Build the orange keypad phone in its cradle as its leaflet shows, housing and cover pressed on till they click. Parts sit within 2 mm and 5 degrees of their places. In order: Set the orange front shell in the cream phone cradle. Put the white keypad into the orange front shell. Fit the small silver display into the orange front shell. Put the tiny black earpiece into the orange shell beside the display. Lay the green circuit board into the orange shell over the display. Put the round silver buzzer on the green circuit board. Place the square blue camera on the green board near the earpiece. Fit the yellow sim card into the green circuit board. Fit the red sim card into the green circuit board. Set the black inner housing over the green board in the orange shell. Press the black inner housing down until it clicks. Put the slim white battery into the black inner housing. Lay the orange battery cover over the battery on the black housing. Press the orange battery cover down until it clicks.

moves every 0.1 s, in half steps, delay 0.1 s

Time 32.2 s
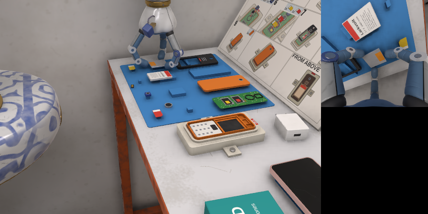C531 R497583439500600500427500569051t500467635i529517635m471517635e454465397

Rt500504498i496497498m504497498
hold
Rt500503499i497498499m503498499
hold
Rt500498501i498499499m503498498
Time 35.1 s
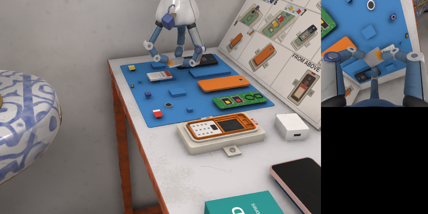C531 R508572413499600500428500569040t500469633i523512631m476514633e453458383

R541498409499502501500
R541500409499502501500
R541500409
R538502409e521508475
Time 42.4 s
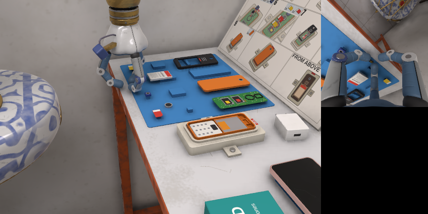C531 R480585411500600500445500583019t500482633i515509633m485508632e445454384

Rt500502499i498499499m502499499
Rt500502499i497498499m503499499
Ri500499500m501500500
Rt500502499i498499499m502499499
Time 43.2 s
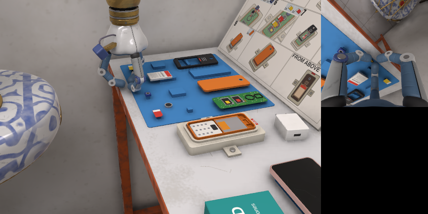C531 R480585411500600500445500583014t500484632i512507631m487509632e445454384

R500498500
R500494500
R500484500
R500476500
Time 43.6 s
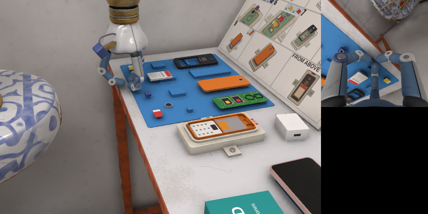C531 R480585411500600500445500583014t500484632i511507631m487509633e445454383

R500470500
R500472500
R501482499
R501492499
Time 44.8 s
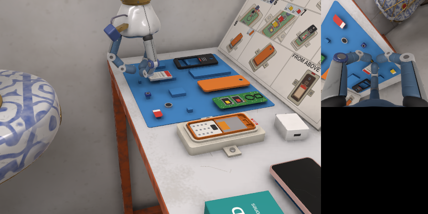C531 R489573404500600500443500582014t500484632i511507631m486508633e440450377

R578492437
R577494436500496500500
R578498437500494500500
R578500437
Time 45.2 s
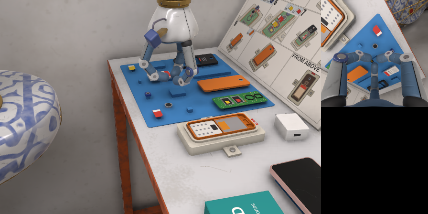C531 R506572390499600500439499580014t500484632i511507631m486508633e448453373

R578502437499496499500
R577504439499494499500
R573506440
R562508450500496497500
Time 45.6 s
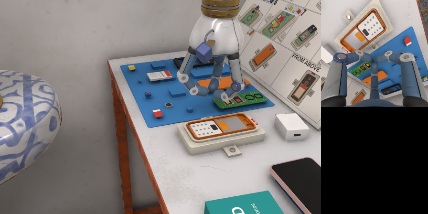C531 R524572376499600500436500577014t500484632i511507631m486508633e459459368

R549510459500496497500
R535512473499496499500
R522514482500496500500
R509510492
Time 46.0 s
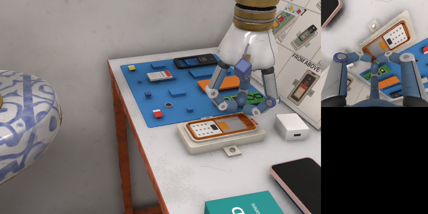C531 R533575368500600500434500575014t500484632i511507631m486508633e467465364

R503504497
hold
R500500500499500499500t500501500m502497498
R499500501
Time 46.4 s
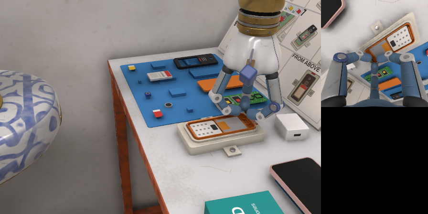C531 R534576367500600500434500575014t500484632i511507631m486508633e468466364

hold
R500500500500498500500
R500508500500496500500
R500516500500494500500
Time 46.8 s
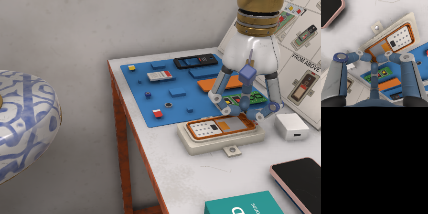C531 R534576367500600500433500574014t500484633i511507631m487508632e468466364

R500518500
R499514499500496500500
R499508499
R500504500
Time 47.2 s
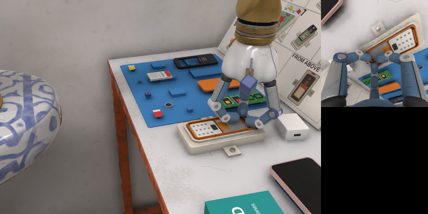C531 R534580367500600500430500572014t500484633i511507631m487508632e469467364

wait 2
Rm501498499
Rt500501500m500499500
Rt500499500m499500500
Rt500498500i501501500m499501500
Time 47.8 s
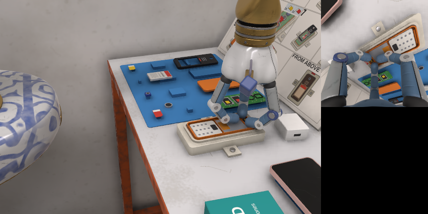C531 R534580367500600500430500572014t500484633i511507631m487508632e470467364

Ri502501500m498501500
Rm499501500
hold
R500498500t500499500
R500494500
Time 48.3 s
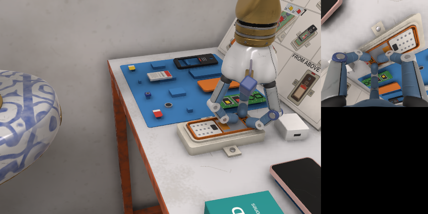C531 R534580367500600500430500572017t500482633i513508631m485508632e470467364

R500488500
R500484500i501501501
R500480500t500501500
R500480500
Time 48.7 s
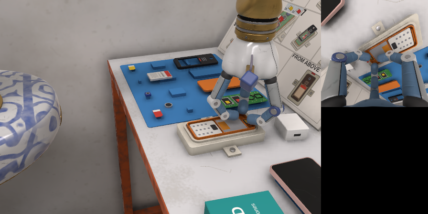C531 R534578367500600500430500572018t500481633i513508632m485509632e469466364

R500486500i501500500
R500492500i501500500
hold
hold
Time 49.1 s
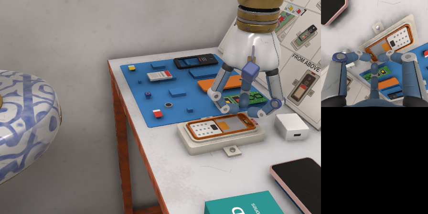C531 R534575367500600500430500572018t500482633i514508632m485509632e467465364

hold
R498494516500498500500t500495499i505503500m495503500
R496488531t500489500i510506500m490506500
R494492549500498500500t500485502i514508503m486508503
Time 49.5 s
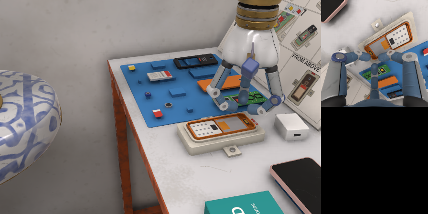C531 R534574369500600500430500571024t500480633i517510632m483510632e467465364

R495498562t500488503i511507504m488507504e498500532
R497504566500498500500i507504503m493504503e500504535
R497510561500496500500e505506528
R496516548e506508521
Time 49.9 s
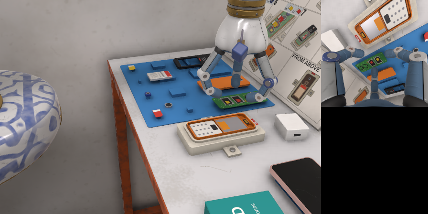C531 R533574383500600500429501570052t500466635i529517636m470517636e466465370

R496518537e507510516
R498518524501498499500e507510510
R500516511e507508507
R500510503
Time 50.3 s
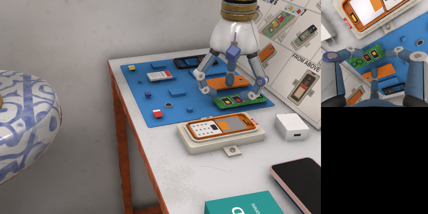C531 R532578390501600500427500569053t500466636i530517636m470517636e468467374

R500504500
hold
hold
R499510499
R499520499
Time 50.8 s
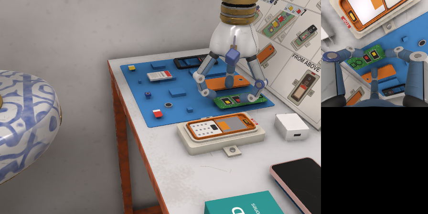C531 R532579390501600500427500569053t500466636i530517636m470517636e468467374

R500522500
R500518500
R500510500
R500504500
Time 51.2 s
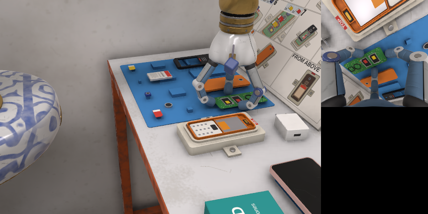C531 R532583390501600500427500569053t500466636i530517636m470517636e470469375

hold
Rt500502499i498499497m502499497
Rt500506497i496498497m504498497
Ri496498497m504498497
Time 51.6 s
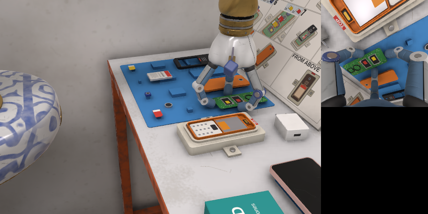C531 R532584390501600500427500569050t500467635i529517634m471517634e470470375

Rt500499500i496498499m499500500
Ri500499500m501499500
Rt500498501i500499500m501498500
Rt500501499i499499499m503498498
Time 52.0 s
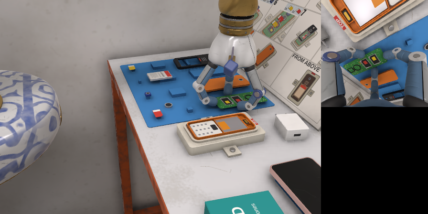C531 R532584390501600500427500569047t500467634i526515633m473516633e470470375

Rt500502498
Rt500503498i498499499
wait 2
R500498500500498503500
R500494500
R499486499500500500500
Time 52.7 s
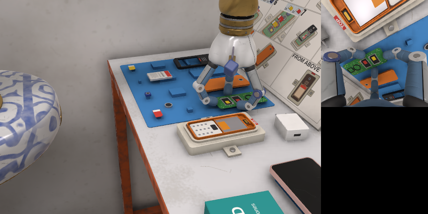C531 R532583390500600500427500568044t500469633i526514632m474515632e471470375

R500480500
R500478500
R500478500
R500484500
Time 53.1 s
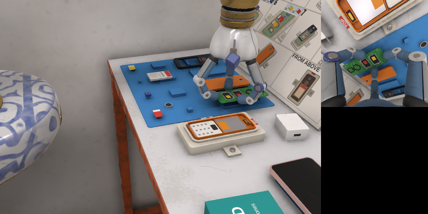C531 R532580390500600500427500568044t500469633i526514632m474515632e469468374

R501492499
hold
hold
hold
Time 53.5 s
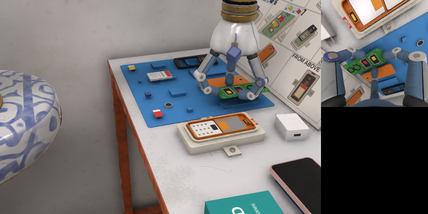C531 R532578390500600500427500568044t500469633i526514632m474515632e468467374

R492488486
R483476470
R470476448
R463482431
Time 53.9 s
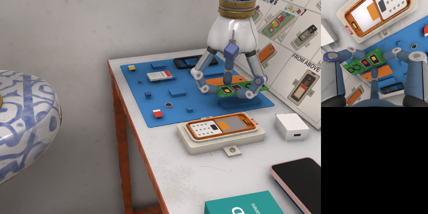C531 R530574385500600500427500568044t500469633i526514632m474515632e466465372

R460490422
R460498425
R467504438
R473506451
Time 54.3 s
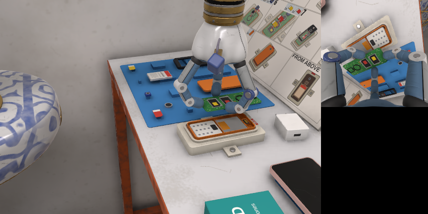C531 R521573369500600500427500568044t500469633i526514632m474515632e459459365

R481510465
R488512478
R496508490
R499504496
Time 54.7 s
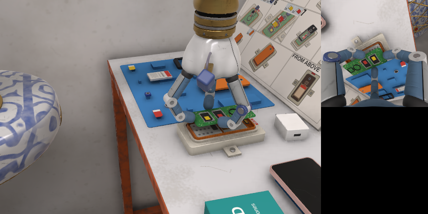C531 R518575362500600500427500568044t500469633i526514632m474515632e457458361

hold
hold
hold
R500508500
R500516500
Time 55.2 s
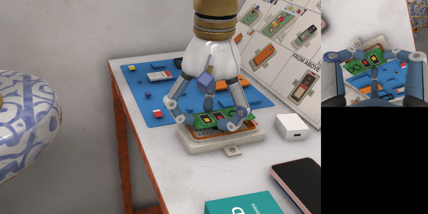C531 R518576362500600500427500568044t500469633i526514632m474515632e458458361

R500516500
R499512501
R499506501
R500504500
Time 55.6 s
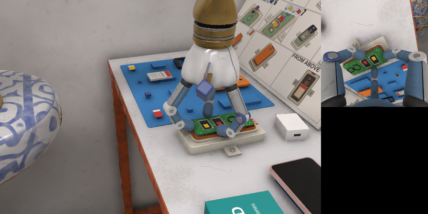C531 R518579362500600500427500568044t500469633i526514632m474515632e459459361

hold
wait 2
Rt500501500m501499500
Rt500499500i499500500m501500500
R500496500i501501500m499501500
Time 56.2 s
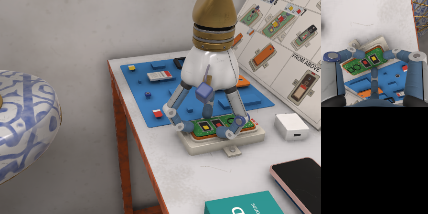C531 R518579362500600500427500568044t500469633i525514632m474515632e460459361

R500492500t500498502i502501500m498501501
R500488500t500497504i503502502m497501503
R500486500i503502503m497502504
R500482500i504502504m497502503
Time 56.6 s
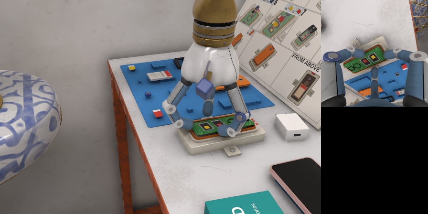C531 R518578362500600500427500568048t500467635i527515633m472516634e459459361

R500482500t500500499m498501502
R500484500t500499500i502501502
R500490500t500499501
hold
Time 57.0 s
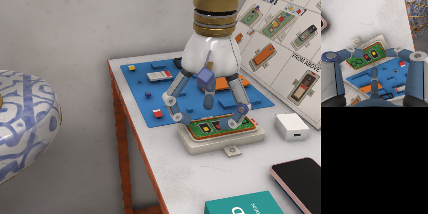C531 R518574362500600500427500568055t500465636i531517637m469518637e457457361

hold
R491492517500508500500t500502498i497499497m502498497
R478484538500516500500t500509496i493496496m507496496
R467488558500518500500t500512496i490494496m510494496
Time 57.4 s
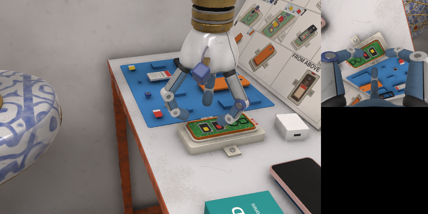C531 R516573364500600500430500571052t500466636i529517635m470517635e456457362

R460496574500518500500t500509497i491495498m510495498
R458506578500518500500m506497499
R460514574501518501500i495497500m505497500
R467522561501518501500t500503500i496497500m504497500
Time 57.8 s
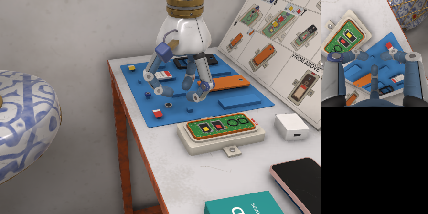C531 R508572378501600500439501579031t500476632i520512633m480512633e450454368

R475528546500518500500t500502500i499500499m501499499
R485528528500518500500t500503499i499499498m501499498
R493524513501518501500t500503500i498499500m502499500
R496514504t500500499i498499500m502499500
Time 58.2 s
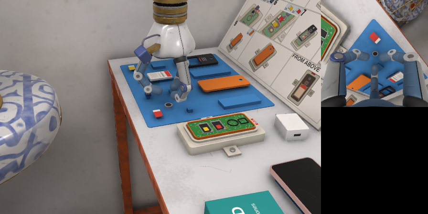C531 R503579389500600500452500588024t500479632i517510632m483510632e451455373

R499506501500504500500i498499500m502499500
Rt500499500i500500501m500501500
Rt500502500i499499499m501499499
Rt500501501i500500501m500500501
Ri498499499m501499500
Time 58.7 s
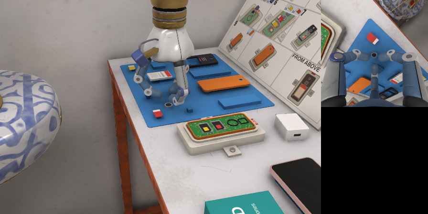C531 R502580389500600500456500590021t500480632i516509632m485509632e452455374

R500500500t500501501i500500501m500500501
R501510499t500502500i498499499m502499499e505504509
R501520499i501501500m499500500
R501520499t500501500
R500516497
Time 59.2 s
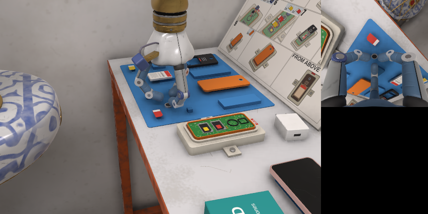C531 R502582389500600500456500590018t500482632i515508632m485508632e453456375

R499510499
R500506500
hold
hold
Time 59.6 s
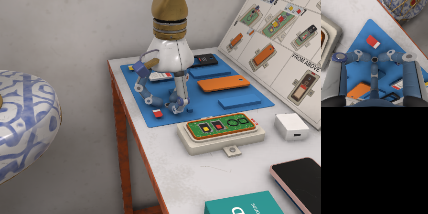C531 R502585389500600500456500590020t500482632i516509632m484509632e455458376

Rt500503500i498499500m502499500
Rt500505500i496498500m504498500
hold
Rt500504500i496498500m504498500
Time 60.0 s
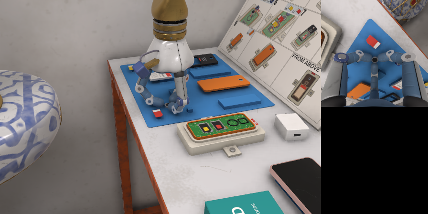C531 R503585389500600500456500590014t500486632i514508632m486507632e455458376

Rt500499500i500499500m501500500
Rt500501499i498499499m502499499
Ri498499499m502499499
Ri498499499m502499499
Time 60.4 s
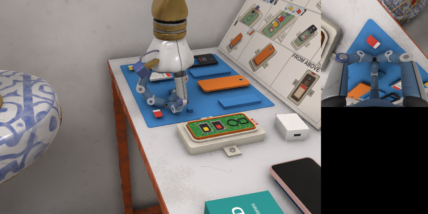C531 R503585389500600500456500590010t500487632i512507632m489506632e455458376

hold
hold
R500496500
R500492500
R500484500
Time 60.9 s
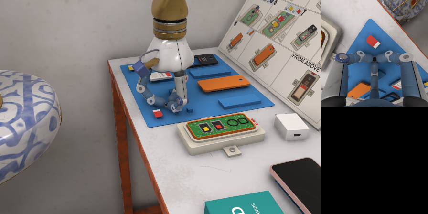C531 R503585389500600500456500590010t500487632i512507632m489506632e455457376

R500476500
R500472500
R500472500
R500482500
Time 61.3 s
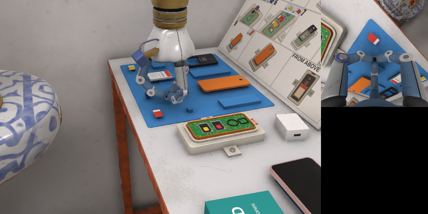C531 R503579389500600500456500590010t500487632i512507632m489506632e452455375

R500492500
hold
hold
hold
R516484488
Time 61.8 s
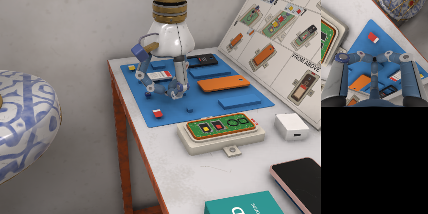C531 R502578389500600500456500590010t500487632i512507632m489506632e450454374

R532472473
R552476456
R568484444
R574492439
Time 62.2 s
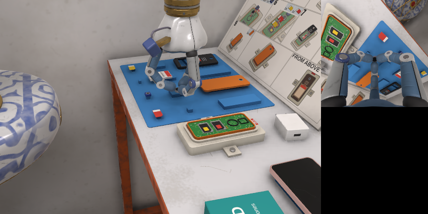C531 R509573383500600500456500590010t500487632i512507632m489506632e451455371

R573498437
R564504445
R552508456
R535512470
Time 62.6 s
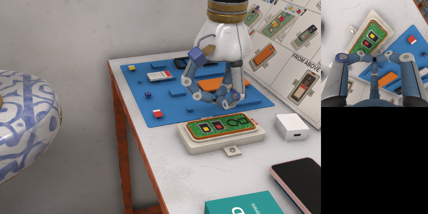C531 R525573370499600500455500590010t500487632i512507632m489506632e461460367

R522514482
R510510493
hold
hold
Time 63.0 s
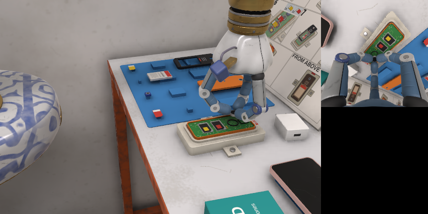C531 R530575366499600500455500590010t500487632i512507632m489506632e465464365

hold
R500510500
R500518500
R500518500
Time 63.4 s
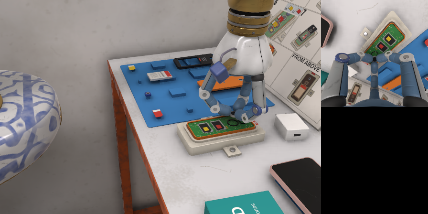C531 R530576366500600500456500590010t500487632i512507632m489506632e466464365

R500514500
R500508500
R500504500
hold
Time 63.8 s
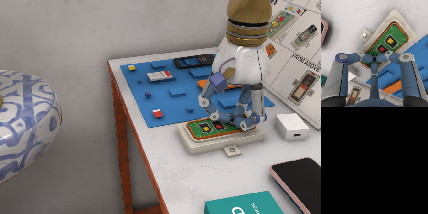C531 R530579366500600500456500590010t500487632i512507632m489506632e467465365

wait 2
Rt500501500i499499500m501500500
Rt500500499i499500500m501500500
Rt500499500i501501500m499501500
Rt500498500i502501500m498501500
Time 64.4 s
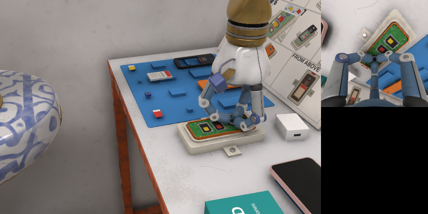C531 R530580366500600500456500590010t500487632i512507632m489507632e467465365

Rt500497500
Rt500498500m498501500
hold
hold
